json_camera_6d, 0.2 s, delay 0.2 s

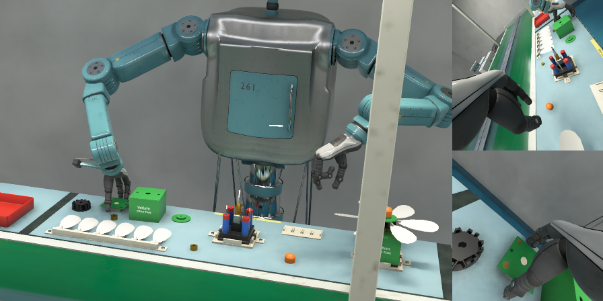R -330 152 2037, -5 95 31, 28 -28 92, 90, tips 15 -6 125, 21 99 125, 4 99 125. L 257 86 1730, -5 95 30, 97 -3 25, 16, tips 15 -25 124, 16 -68 125, 7 -44 74. Base. Camera 810, 5 -95 -31
{"right": {"position": [-0.330, 0.152, 2.037], "rotation": [-0.960, -0.132, 0.247, 0.275, -0.283, 0.919], "gripper": 0.090, "thumb": [0.015, -0.006, 0.125], "index": [0.021, 0.099, 0.125], "middle": [0.004, 0.099, 0.125]}, "left": {"position": [0.257, 0.086, 1.730], "rotation": [-0.247, -0.305, 0.920, 0.968, -0.031, 0.249], "gripper": 0.016, "thumb": [0.015, -0.025, 0.124], "index": [0.016, -0.068, 0.125], "middle": [0.007, -0.044, 0.074]}, "base": [0.000, 0.000, 0.000]}

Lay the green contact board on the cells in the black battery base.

{"right": {"position": [-0.330, 0.152, 2.036], "rotation": [-0.960, -0.132, 0.247, 0.276, -0.283, 0.919], "gripper": 0.077, "thumb": [0.015, 0.000, 0.125], "index": [0.021, 0.091, 0.126], "middle": [0.004, 0.091, 0.125]}, "left": {"position": [0.257, 0.086, 1.730], "rotation": [-0.247, -0.305, 0.920, 0.968, -0.031, 0.249], "gripper": 0.015, "thumb": [0.015, -0.025, 0.124], "index": [0.015, -0.068, 0.125], "middle": [0.007, -0.044, 0.074]}, "base": [0.000, 0.000, 0.000]}
